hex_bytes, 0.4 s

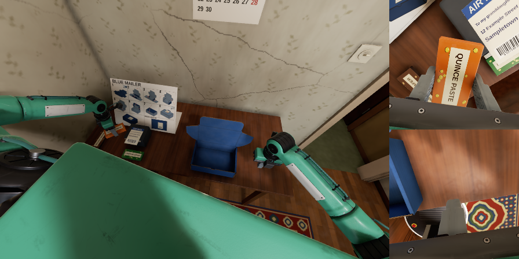R 320 689 276, 1 100 0, 98 -1 -20, 0. L -455 711 494, -1 100 1, 51 2 -86, 56. Base. Head 22 55. Camera 831, 1 82 58, 100 -1 0

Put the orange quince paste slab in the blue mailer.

804801802800800800FFFB8EC1E7B37FF7F9626876800800800800800
